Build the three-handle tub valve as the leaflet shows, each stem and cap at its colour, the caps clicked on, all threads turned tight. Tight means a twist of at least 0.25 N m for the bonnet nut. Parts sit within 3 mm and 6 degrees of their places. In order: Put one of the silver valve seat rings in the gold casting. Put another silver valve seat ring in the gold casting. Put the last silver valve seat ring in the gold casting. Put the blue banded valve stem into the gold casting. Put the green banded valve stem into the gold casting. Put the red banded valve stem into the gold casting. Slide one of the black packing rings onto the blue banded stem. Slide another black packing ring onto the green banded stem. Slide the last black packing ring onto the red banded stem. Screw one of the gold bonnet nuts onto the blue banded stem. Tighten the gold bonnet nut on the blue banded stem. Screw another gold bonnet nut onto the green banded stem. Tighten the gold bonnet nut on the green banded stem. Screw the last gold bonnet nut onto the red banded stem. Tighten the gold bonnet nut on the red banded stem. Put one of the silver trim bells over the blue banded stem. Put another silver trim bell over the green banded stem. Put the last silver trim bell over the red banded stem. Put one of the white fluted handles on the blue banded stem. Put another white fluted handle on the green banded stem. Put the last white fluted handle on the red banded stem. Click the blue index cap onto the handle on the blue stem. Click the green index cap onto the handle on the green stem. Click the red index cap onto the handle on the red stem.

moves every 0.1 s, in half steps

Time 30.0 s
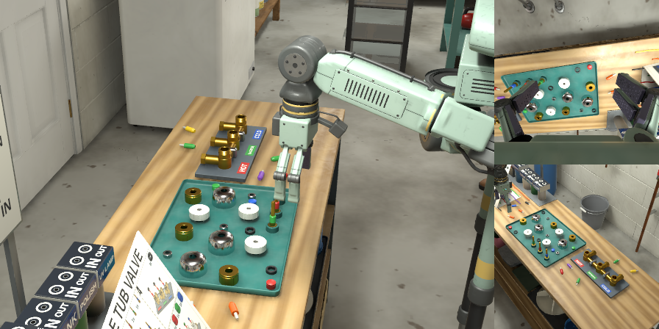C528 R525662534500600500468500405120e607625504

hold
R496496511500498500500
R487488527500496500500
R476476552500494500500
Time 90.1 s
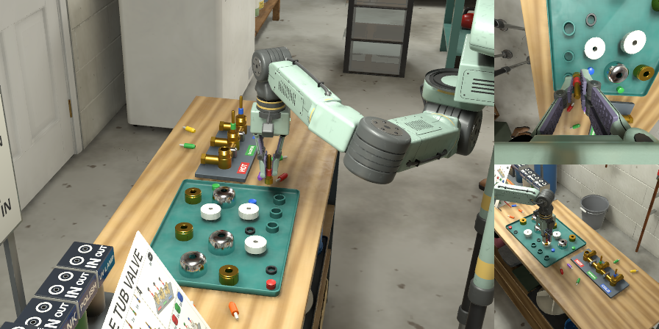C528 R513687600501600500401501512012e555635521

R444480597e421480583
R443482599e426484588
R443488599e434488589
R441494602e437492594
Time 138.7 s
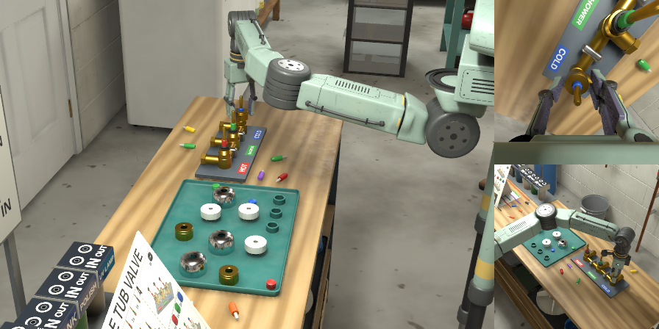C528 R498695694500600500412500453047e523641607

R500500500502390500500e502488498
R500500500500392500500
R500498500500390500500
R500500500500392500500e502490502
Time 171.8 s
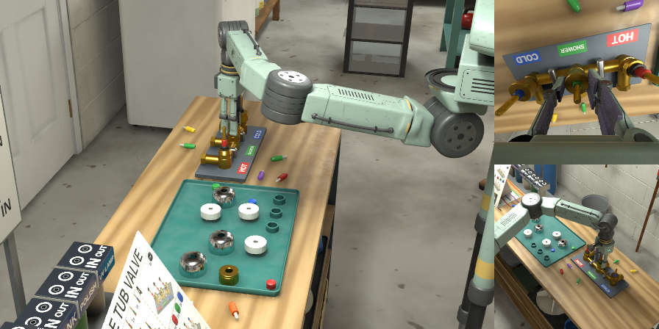C528 R493695669500600500452500412037e522639584

R502504498500612500500e498514498
R502504498500610500500
R499504496498612500500e498510500
R499504496498614500500
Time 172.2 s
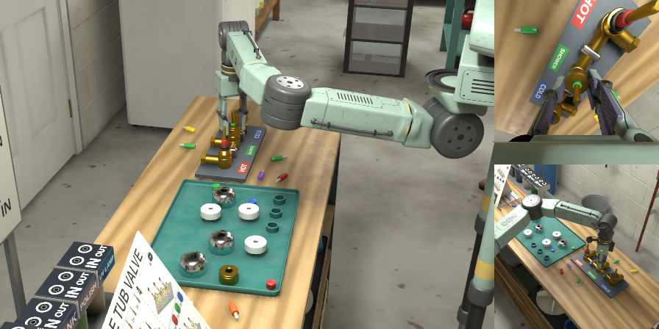C528 R493695669500600501407500464037e521642583

R499504496498612500500e498510500
R499504496498610500500
R499504496498612500500e498506502
R499504496498612500500
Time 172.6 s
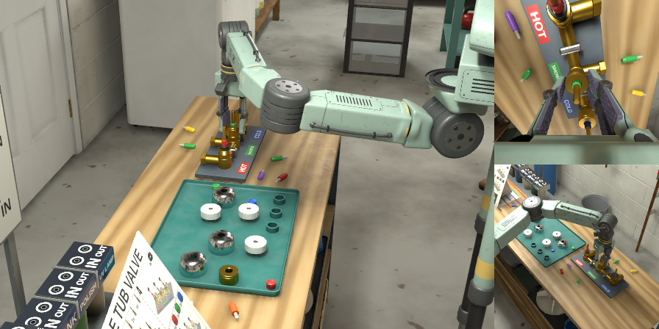C528 R493695669500600500414500551037e521644584

R500504498500612500500
R498504498500610500500e498508502
R498504498500610500500
R498504498500612500500e500506498
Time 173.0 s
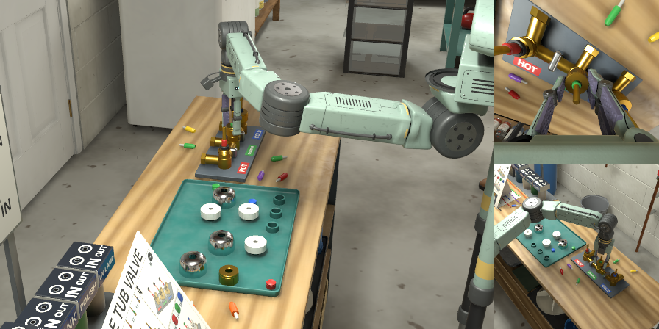C528 R493695669500600500466500594037e521646584

R498504498500612500500
R498504498500612502500e500504498
R498502498500612502500
R498502498500610500500
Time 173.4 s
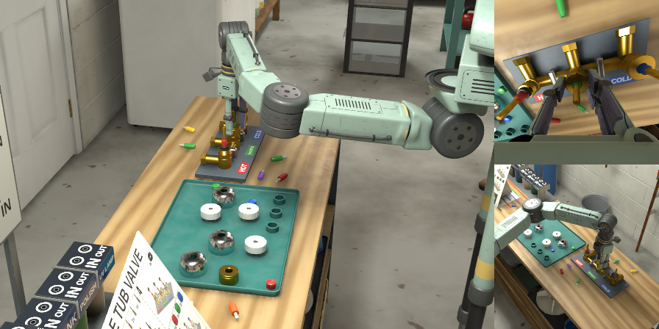C528 R493695669500600500553500585037e521647584

R498502500500594500500e498508502
R498504500500568500510
R500504500500538500500
hold
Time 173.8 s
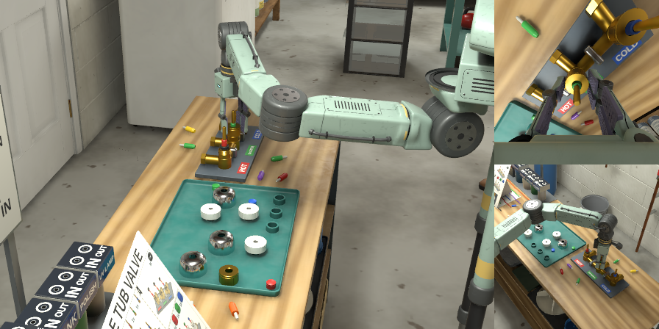C528 R493695669500600500587500549039e520648584

hold
R500498500500500500500
hold
hold
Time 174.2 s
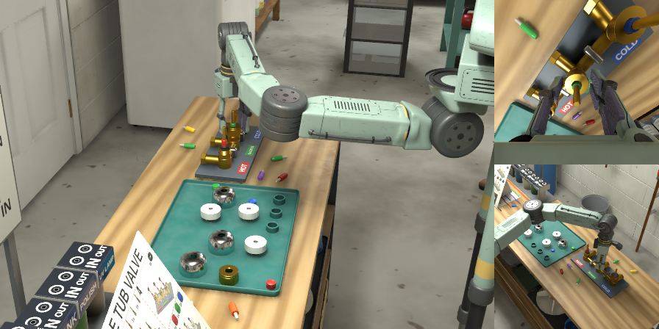C528 R493695669500600500588500547047e520648584

R500500500500456500500e502490498
R500500500500412500500
R500500500500392500500
R500500500500392500500e500496500
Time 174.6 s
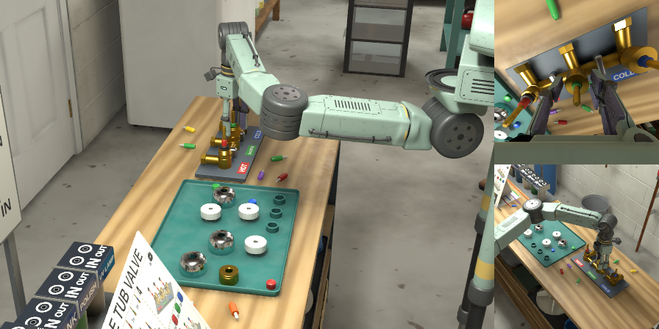C528 R493695669500600500555500584047e521647584

R500500500500392500500
R500498500500388500500e502488498
R500500500500388500500
R500500500500392500500e502492498
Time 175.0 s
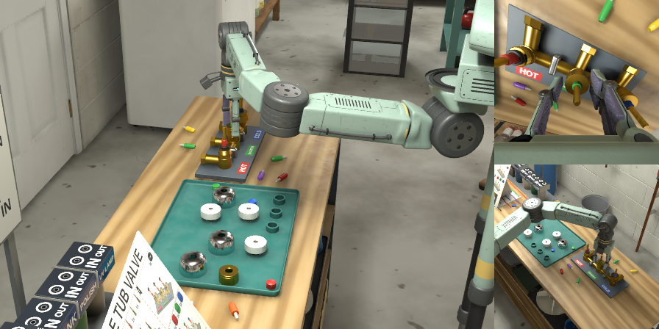C528 R493695669500600500470500595047e521646584

R500500500500390500500
R500500500500390500500e502486500
R500500500500392500500
R500498500500392500500
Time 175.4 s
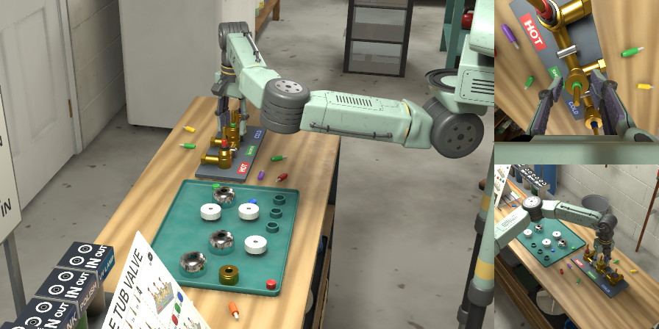C528 R493695669500600500411500545047e521644583

R500500500500390500500e502488500
R500500500500390500500
R500500500500390500500
R500500500502392500500e502490498
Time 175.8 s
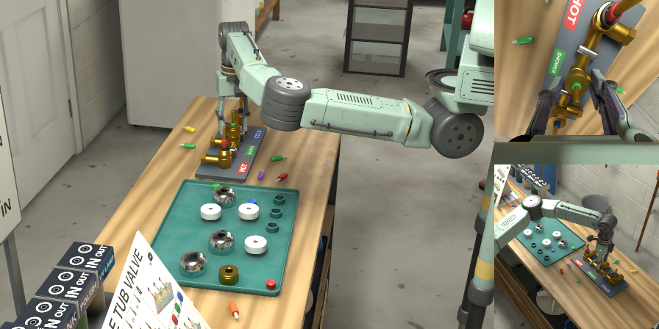C528 R493695669500600500405500468047e521642583

R500500500500390500500
R500498500500392500500e502484502
R500500500500392500500
R500500500500390500500e502486502
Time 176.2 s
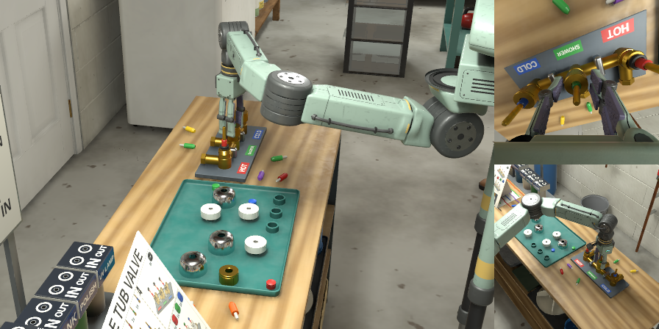C528 R493695669500600500447500415047e522639583

R500500500502392500500
R500500500502390500500e504484497
R500500498500392500500
R500498500500390500500e503484504
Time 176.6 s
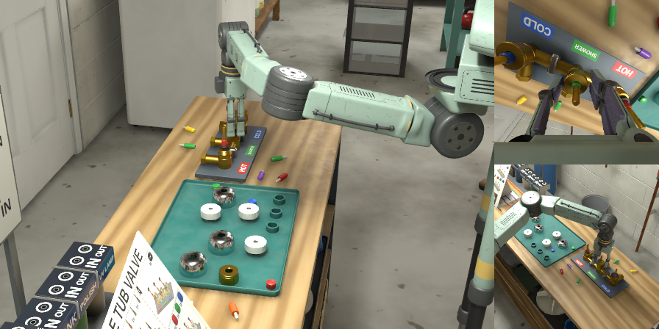C528 R493695669500600500533500406047e522636583

R500500500500390500500
R500500500500392500500e505480503
R500500500500388500500
R500498500500392500500e506480501
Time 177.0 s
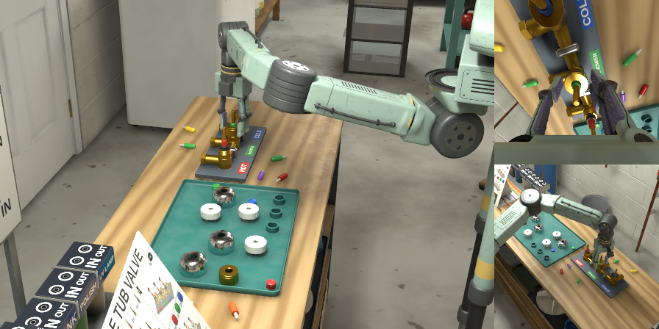C528 R493695669500600500590500457047e523633584

R500498500502410500500
R500500500500432500500
R500500500500464500500
hold
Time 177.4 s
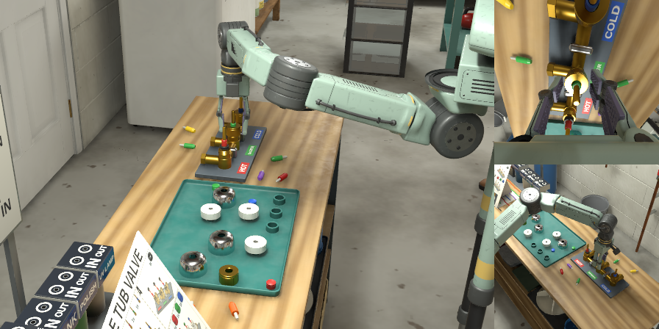C528 R493695669500600500600500497047e524631584

hold
R500500500500500500460
R500500500500500500460
R500500500500500500460
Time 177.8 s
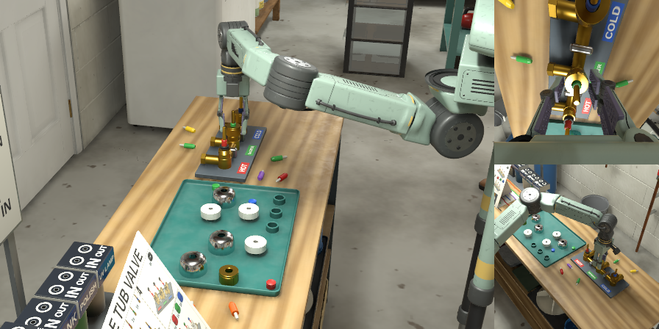C528 R493695669500600500600500497043e524631584

R500500500500500500460
R500500500500500500462
hold
hold
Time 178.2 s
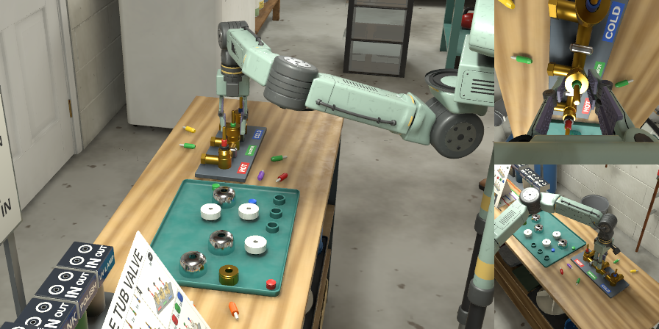C528 R493695669500600500600500497037e524631584

hold
hold
hold
R500500500500544500500e498504500
R500502500500588500500
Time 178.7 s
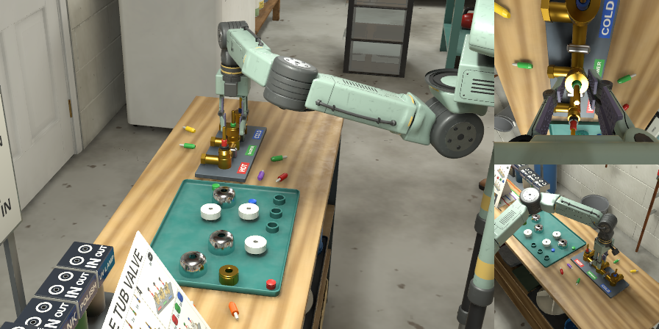C528 R493695669500600500599500486037e524631584

R500502500500608500500e496514499
R500500500500610500500
R502502500500610500500e496516499
R502500500500610500500
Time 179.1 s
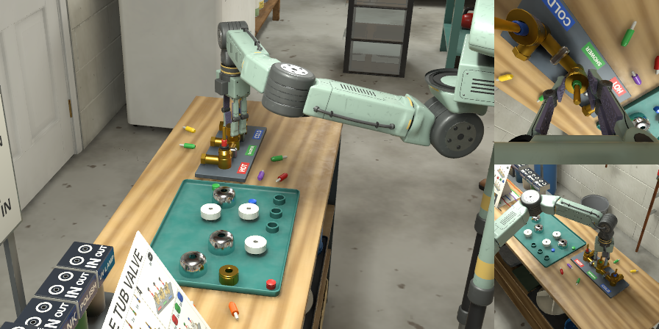C528 R493695669500600500552500415037e523635583

R502500500500608500500e496518499
R502500500500610500500
R502500498500608500500e498512498
R502500498500610500500
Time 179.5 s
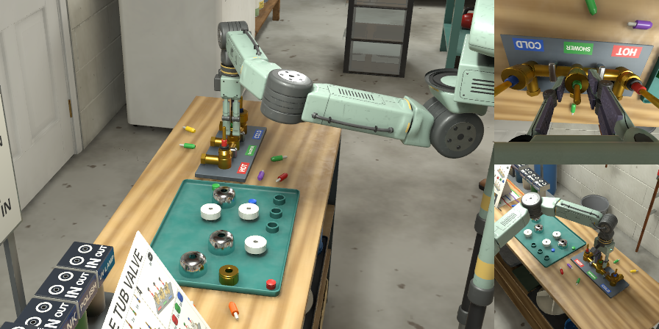C528 R493695669500600500476500403037e522638583

R502500498500612500500e498510498
R502500498500610500500
R502500498500608500500e498508500
R502500498498608500500
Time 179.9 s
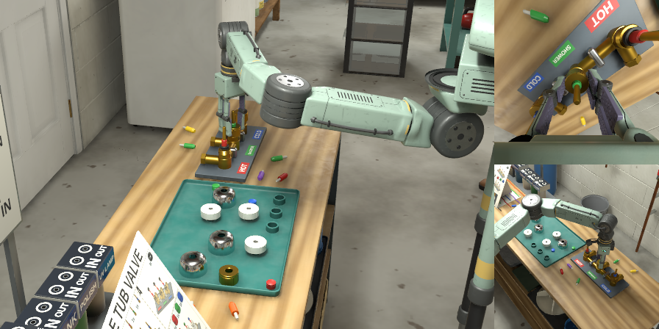C528 R493695669500600501414500449037e522641583

R502500498498610500500
R499500496498610500500e498510500
R499500496500608500500
R499500496500610500500e500504498
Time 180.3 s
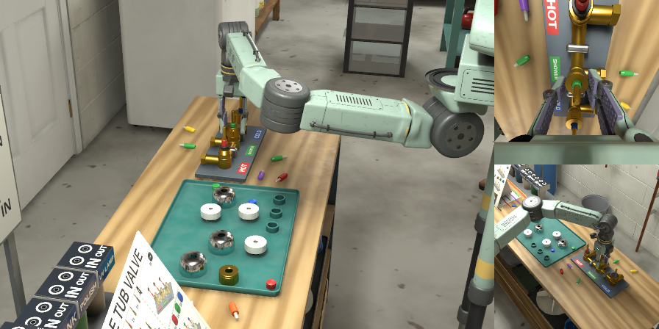C528 R493695669500600501403500525037e521643583

R499500496498610500500
R500500498498610500500
R500500498500608500500e498506502
R498500498500612500500
